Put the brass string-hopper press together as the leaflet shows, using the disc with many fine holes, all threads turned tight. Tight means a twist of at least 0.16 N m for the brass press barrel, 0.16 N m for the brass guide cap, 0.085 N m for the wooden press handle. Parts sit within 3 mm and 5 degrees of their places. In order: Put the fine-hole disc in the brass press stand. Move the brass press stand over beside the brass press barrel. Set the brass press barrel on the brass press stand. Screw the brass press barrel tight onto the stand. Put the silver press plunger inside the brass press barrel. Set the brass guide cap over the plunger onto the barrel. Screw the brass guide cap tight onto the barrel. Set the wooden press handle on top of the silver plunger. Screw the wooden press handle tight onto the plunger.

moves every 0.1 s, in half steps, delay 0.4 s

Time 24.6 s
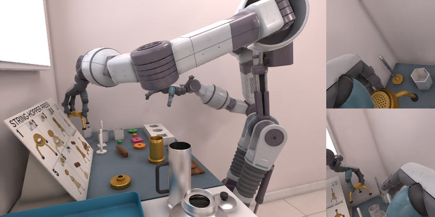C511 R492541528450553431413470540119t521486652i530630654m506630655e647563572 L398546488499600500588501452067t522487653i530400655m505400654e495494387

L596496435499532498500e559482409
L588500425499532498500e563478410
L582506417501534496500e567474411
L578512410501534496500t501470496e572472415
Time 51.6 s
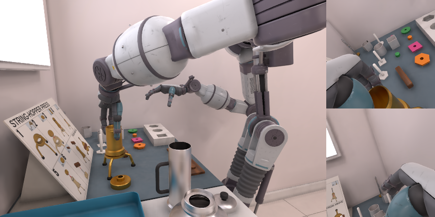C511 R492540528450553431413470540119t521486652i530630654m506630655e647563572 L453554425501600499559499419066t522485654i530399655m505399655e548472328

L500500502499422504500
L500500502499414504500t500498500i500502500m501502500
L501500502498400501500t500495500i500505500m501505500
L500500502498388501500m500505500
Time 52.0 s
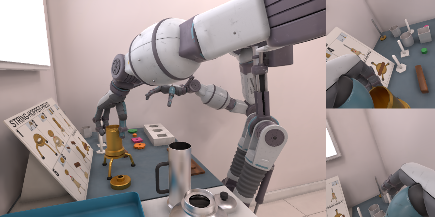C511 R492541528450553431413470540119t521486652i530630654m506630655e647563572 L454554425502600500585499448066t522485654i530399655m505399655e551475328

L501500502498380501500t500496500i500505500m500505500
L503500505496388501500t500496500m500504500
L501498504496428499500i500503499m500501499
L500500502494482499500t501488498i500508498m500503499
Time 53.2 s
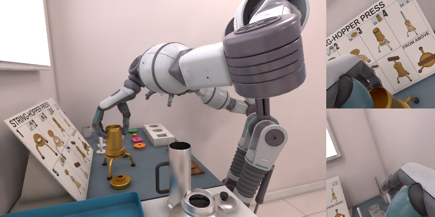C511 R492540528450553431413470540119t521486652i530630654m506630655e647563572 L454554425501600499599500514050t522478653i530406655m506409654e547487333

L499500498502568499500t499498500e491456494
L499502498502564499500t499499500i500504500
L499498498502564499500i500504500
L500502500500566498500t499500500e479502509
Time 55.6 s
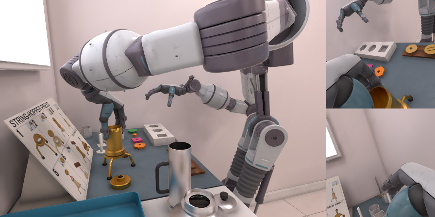C511 R492540528450553431413470540119t521486652i530630654m506630655e647563572 L453555425501600499482499402059t521482653i530401655m506403655e536481337

L500500498501432502500
L502500500501434502500
L501500502501436502500
L502500500500436502500e520516495
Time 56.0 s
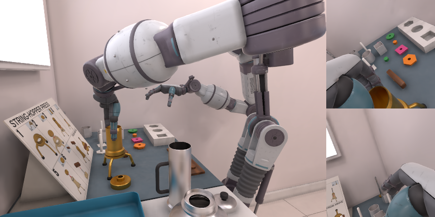C511 R492541528450553431413470540119t521486652i530630654m506630655e647563572 L453555425501600499541499409066t521485653i530399655m506399655e546475330

L502500500500434502500e518538500
L502500500500428502500
L502500500499422504500
L500498502499412504500t500496500i500503500m500503500
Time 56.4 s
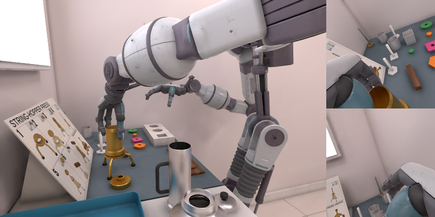C511 R492541528450553431413470540119t521486652i530630654m506630655e647563572 L454555425501600500577499436067t521486653i530399655m506399655e550474328

L501500502498398501500t500494500i500505500m500505500
L501500504498386501500m500505500
L501500504498380501500t500496500i500505500m500505500
L501498504496394501500t500496500i500505500m500506500
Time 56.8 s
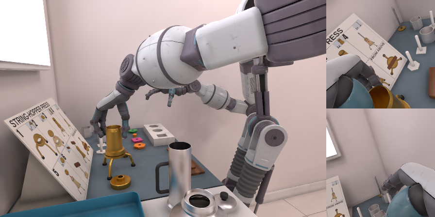C511 R492540528450553431413470540119t521486652i530630654m506630655e647563572 L454555425501600501598499481066t521486653i530399655m506399655e550483330

L501498504496438499500t500501500i500506500m500506500
Li500501500m500506500
Lm500506500
L502502499498516500500m500502500
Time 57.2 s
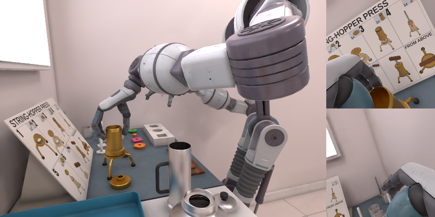C511 R492541528450553431413470540119t521486652i530630654m506630655e647563572 L454555425500600502589499547057t521481653i530404655m506404655e542498339

L500504498498558500500t501487498i500510498m500504498
L498504500500598500500t502473495i499519496m501508497
L498500500502618500500t503461490i499527493m501512496e566392415
L499500498504616501500t504462490
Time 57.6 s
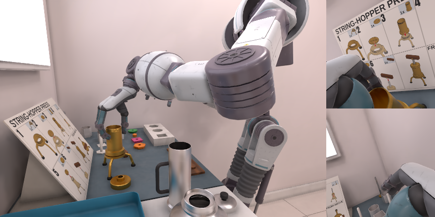C511 R492540528450553431413470540119t521486652i530630654m506630655e647563572 L454554425500600501573499569053t521482653i530406655m506410655e537505347

L500500498504600501500t504462490i500527493m501513496
L500498500504586499500
L500500500502578499500
L500500500502572499500e500456490
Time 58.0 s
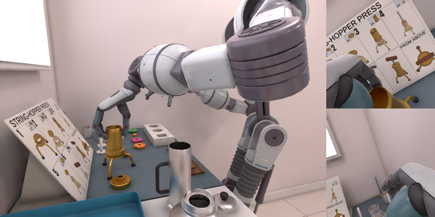C511 R492540528450553431413470540119t521486652i530630654m506630655e647563572 L454555425501600499599499510047t521478653i530408654m506412654e548488332

L500500498502566499500e489456495
L500500498502564499500
L500502500502564499500
L500502500502566499500
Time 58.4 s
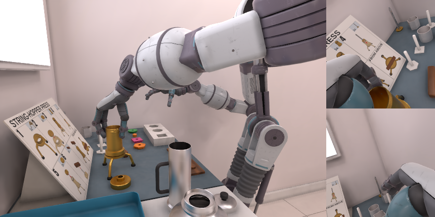C511 R492541528450553431413470540119t521486652i530630654m506630655e647563572 L453555425500600499591499458047t521478653i531408654m506412654e551480329

L500502500500566498500
L500502500500568498500e464518522
L500504500500578498500
L500504500500588498500
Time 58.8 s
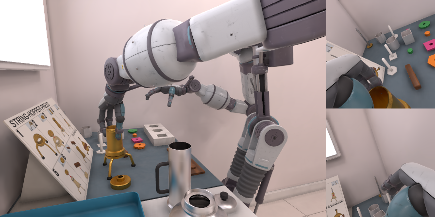C511 R492541528450553431413470540119t521486652i530630654m506630655e647563572 L453555425499600499559500419047t521478653i531408654m506412654e548476329

L502506500499598498500
L502506500499608498500
L502506500499618498500e407534576
L502504500499622498500
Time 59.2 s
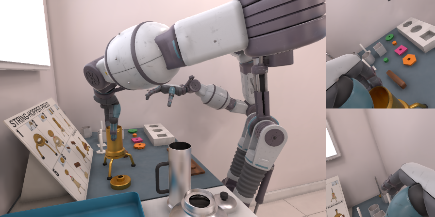C511 R492540528450553431413470540119t521486652i530630654m506630655e647563572 L453556426499600500513500401047t521478653i531408654m506412654e540481334

L500504500497604497500
L500504498497562497500
hold
hold
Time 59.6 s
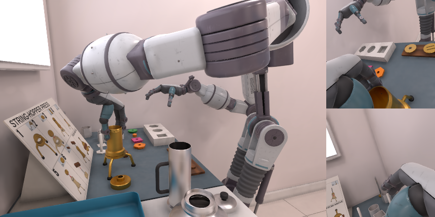C511 R492541528450553431413470540119t521486652i530630654m506630655e647564571 L453556426499600501442500419047t520478653i531408654m506412654e523488347

hold
hold
L500504500498544500500
L503506503498580500500e456500545
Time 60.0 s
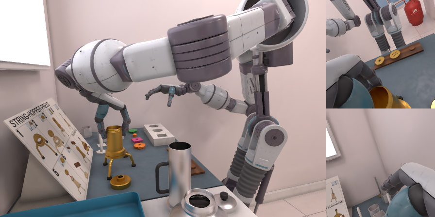C511 R492540528450553431413470540119t521486652i530630654m506630655e647564572 L454556426500600501416500446047t523478653i531408654m506413654e518489353

L501506506498568500500
L499506504499530498500
Lt497461489i499528493m500510497
hold
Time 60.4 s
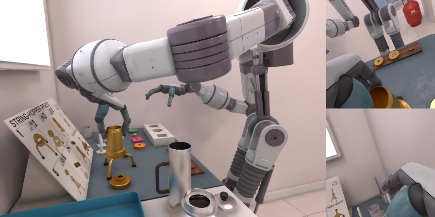C511 R492540528450553431413470540119t521486652i530630654m506630655e647564572 L454556426499600501408500461047t524478653i531408654m506413654e514489357

hold
L501508502498532500500t495462489e481476512
L501508502500556500500e466454521
L500508502500548500500e471460518
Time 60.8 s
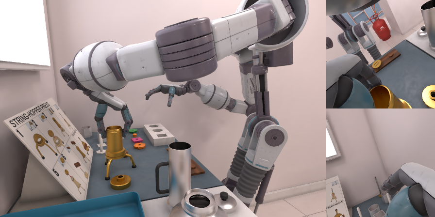C511 R492540528450553431413470540119t521486652i530630654m506630655e647564572 L454556427500600500402500480047t527478653i530408654m505414654e512489359

L500508500499522498500e487484509
Lt494462489
hold
L500508498500504500500
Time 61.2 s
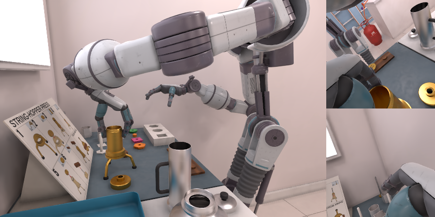C511 R492540528450553431413470540119t521486652i530630654m506630655e647563572 L454556427500600501400500502046t527478653i530407655m505414654e508482361

L500508498
hold
Lt496480496i500515497m501505498
L500506498t499500500i500501500m500501500e498492501
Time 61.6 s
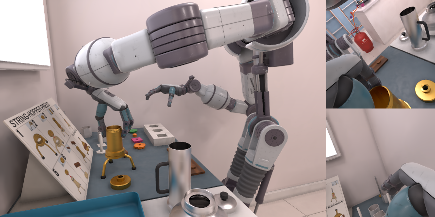C511 R492541528450553431413470540119t521486652i530630654m506630655e647563572 L454556427500600500400500506046t525478653i530408655m505414654e507482361

Lt500501500i500499500m500499500e496488501
hold
Lt500499500i500499500m500499500
Lt500500499i500499500m500499500
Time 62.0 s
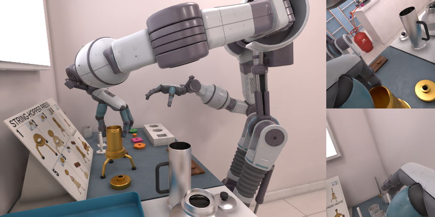C511 R492541528450553431413470540119t521486652i530630654m506630655e647563572 L454556427500600500400500506048t525479653i530407655m505414654e507481361

Lt500504500i500495500m500495500
Lt498507500i500491500m501487500
L500492500t497508500i500491500m502483500
L500478500t497503500i500495500m501490500e495472497
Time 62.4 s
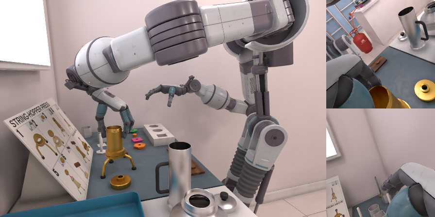C511 R492540528450553431413470540119t521486652i530630654m506630655e647563572 L454557427500600500400500507052t525481653i530405655m504412654e507480361

L497454503500498500500i500500499m500497500e491448496
L494432507500494500500i500502500e491446496
L480430524504480499500m500501500e488466505
L458450543509460498500e481490520
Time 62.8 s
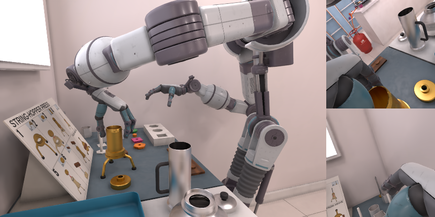C511 R492540528450553431413470540119t521486652i530630654m506630655e647563572 L454555427500600500400500508071t522488653i530396655m506396654e507479361

L433472564511440497500e473506535
L417488578514428495500e472516540
L411498587516420496500t500496500i500503500m500503500e476520539
L410500589517416496500t500492500i500507500m500507500e481522535
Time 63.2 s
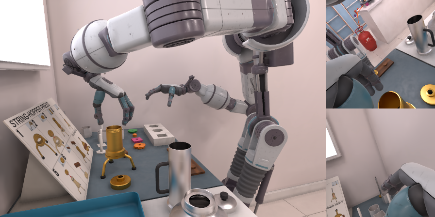C511 R492540528450553431413470540119t521486652i530630654m506630655e647563572 L450542431500600502400500494069t522487653i530398655m506397654e504471362

L410498589517416498500t500489500i500510500m500510500e488522526
L411500587517416498500t500489500i500511500m500511500e493524521
L411504587515416499500t500490500i500511500m500511500e497524514
L409498587514416501500t500491500i500511500m500511500e498516510
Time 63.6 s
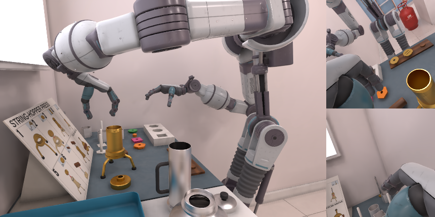C511 R492540528450553431413470540119t521486652i530630654m506630655e647563572 L433541448500599511417507445063t522484653i530401655m506400654e498474370

L412502590510416502500t500492500i500505500m500505500e498510510
L412504590507416504500t500498500i500504500m500504500e493502513
L417498589505418505500t500498500m500502500e487488519
L424500582503424505500i500503500m500501500e481478526
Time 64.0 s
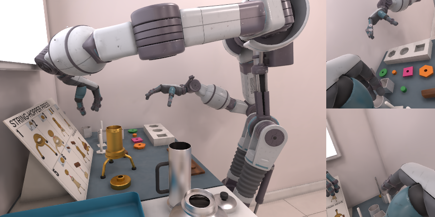C511 R492540528450553431413470540119t521486652i530630654m506630655e647563572 L415540465494598518460514409037t522471653i530414655m506414654e496478375

L428498575501430504500t500492498i500507498m500503499e473464535
L436500567501440504500t500498500i501500500m500501500e469448542
L444502560501446504500t500497500i500501500m500501500e468442548
L447496555501450504500t500503501i500496501m500499501e471448553
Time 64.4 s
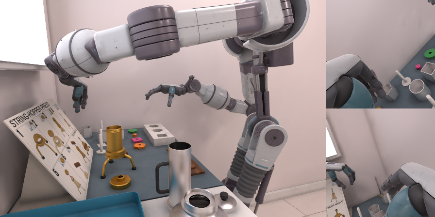C511 R492540528450553431413470540119t521486652i530630654m506630655e647563572 L398540482485598514514516402029t522468653i530418655m506418654e493476380

L448500553501450504500e473478561
L447502555499450504500e475510568
L446500559499448504500e480534575
L450500554499452504500e481536576
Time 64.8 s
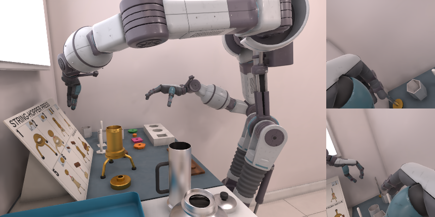C511 R492540528450553431413470540119t521486652i530630654m506630655e647563572 L387540493481598508546516413024t522464653i530420654m506419654e488468387

L458500543499460504500
L472498528499474504500
hold
L498502501499496504500
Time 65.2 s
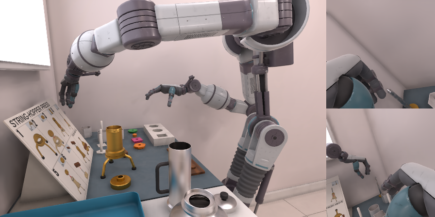C511 R492541528450553431413470540119t521486652i530630654m506630655e647563572 L375540505479598500575516436027t522466653i530418655m506418655e482470404

hold
hold
L491508510496514501500
L482516524491528502500
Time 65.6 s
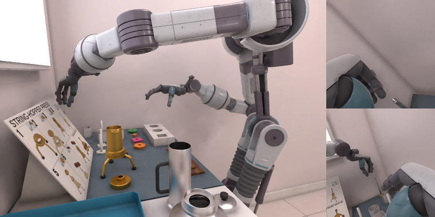C511 R492540528450553431413470540119t521486652i530630654m506630655e647563572 L372540508478598497582517446027t522466653i530418655m506418655e480471411

L473532537486540505500
L470546540486542507500e493514572
L477564527491532504500e497524563
L489572512e504534544
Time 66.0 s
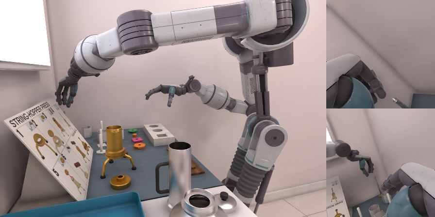C511 R492540528450553431413470540119t521486652i530630654m506630655e647563572 L370542510477597497577516438027t522466653i530418655m506418655e480471414

L498576501500504502500e508542527
L500564498t500498500i500502500m500502500e507538520
L500546500t500495500i500505500m500506500e505526514
L500528500i500505500
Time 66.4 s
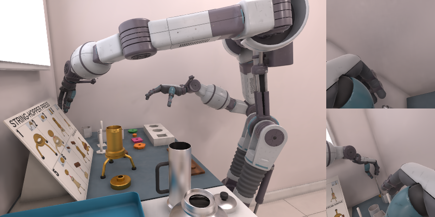C511 R492541529450553431413470540119t521486652i530630654m506630655e647563572 L365553516474596495562513422027t522466653i530418655m506418655e479476426

L500512500t500496500i500506500m500506500
Lt500496500i500506500m500506500
Li500506500m500506500
Lt499496500i500506500m500506500
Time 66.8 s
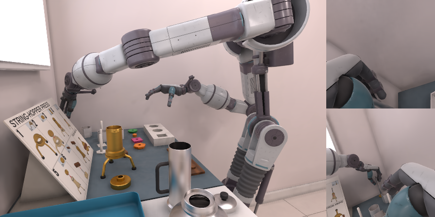C511 R492541528450553431413470540119t521486652i530630654m506630655e647563572 L365563516473596496561514422019t522462653i530422655m506423655e480482429

Lt499496500i500501499m500506499
Lt500496500m500506499
Lt500499500i500502500m500501500
L500500500t501495498i500507499m500502499
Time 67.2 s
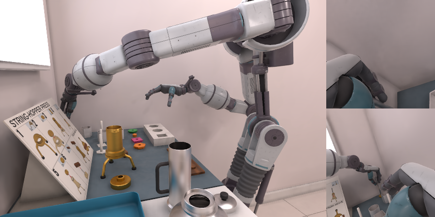C511 R492540528450553431413470540119t521486652i530630654m506630655e647563572 L365564515473596496561514422009t522458653i530428655m506430655e480482429

Lt501491497i500510498m501503498
Lt501490497
Lm501504498
Lt501490497m500504498
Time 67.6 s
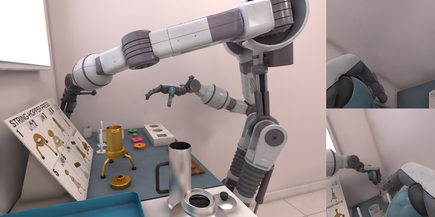C511 R492541528450553431413470540119t521486652i530630654m506630655e647563572 L365563515473596496561514422005t522456653i530430655m505432655e480482429

hold
L500498500
hold
L500490498
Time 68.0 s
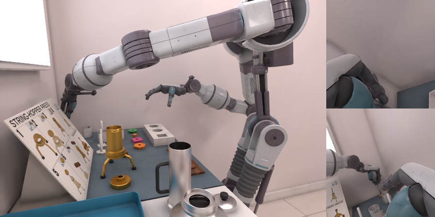C511 R492541528450553431413470540119t521486652i530630654m506630655e647563572 L365564516473596496561514422003t522456653i530432655m506433654e480482429

L503476497
L514452487500498500500t501490497i499508497
L529426472500496500500t501488497i499509497m501505498
L546410454500492500500t501487496
